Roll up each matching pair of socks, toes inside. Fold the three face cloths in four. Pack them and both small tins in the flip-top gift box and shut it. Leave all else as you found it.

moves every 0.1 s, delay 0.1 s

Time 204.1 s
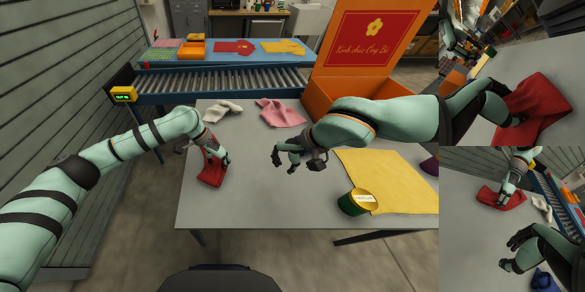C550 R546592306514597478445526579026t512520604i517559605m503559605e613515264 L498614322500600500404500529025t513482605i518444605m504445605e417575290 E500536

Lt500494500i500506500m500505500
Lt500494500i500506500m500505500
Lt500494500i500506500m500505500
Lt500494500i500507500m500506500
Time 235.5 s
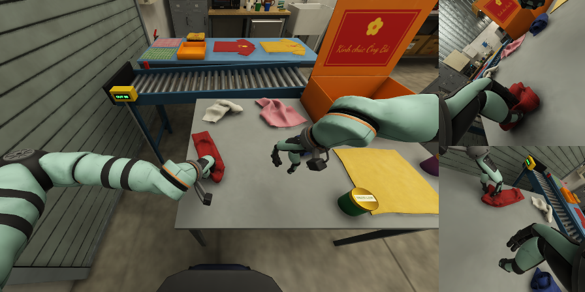C550 R546592306514597478445526579026t512520604i517559605m503559605e613514264 L491614314508598516457518412010t513475605i518454606m503452606e403567287 E500536

Lt500492499i500507498m501502499
Lt501488496i499508497m501506497
Lt503472488i498517492m501512494
Lt505459478i497524486m501516492
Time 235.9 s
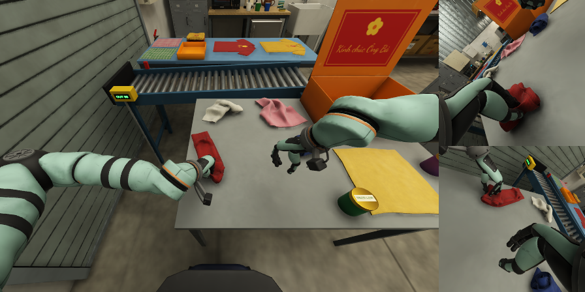C550 R546592306514597478445526579026t512520604i517559605m503559605e613514264 L491614314508598516457518412006t513474606i518459605m503454606e403567287 E500536

Lt506457474i497527483m501516491
hold
hold
Lt506458475
L500500500
hold
hold
Li496527483
L500500500
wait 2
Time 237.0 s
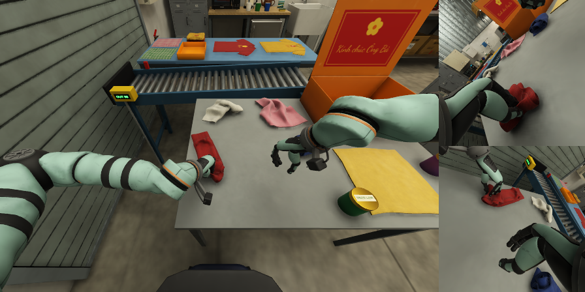C550 R546592306514597478445526579026t512520604i517559605m503559605e613514264 L492614314508598516457517412002t513472605i518459605m504457605e403567287 E500536

L500499500m500515491
hold
L500500500
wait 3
L500495500496499502500
L501491501493498503500
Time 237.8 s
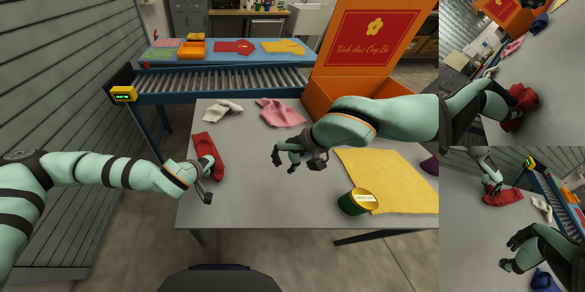C550 R546592306514597478445526579026t512520604i517559605m503559605e613514264 L492614314508598516457517412002t513472605i518459605m504457605e403567287 E500536

L501488503490497504500
L501485503488496506500
L501484502487495506500
L501484502487495506500
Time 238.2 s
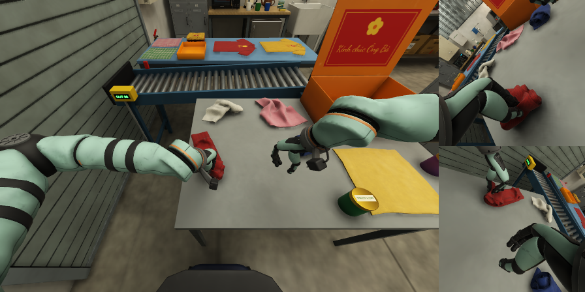C550 R546592306514597478445526579026t512520604i517559605m503559605e613514264 L492609315500600499461499408001t513472605i518459605m504457605e407559291 E500536

L501485503488496505500
L501487503488496504500
L501490503488495504500
L501492504489494504500t506457474
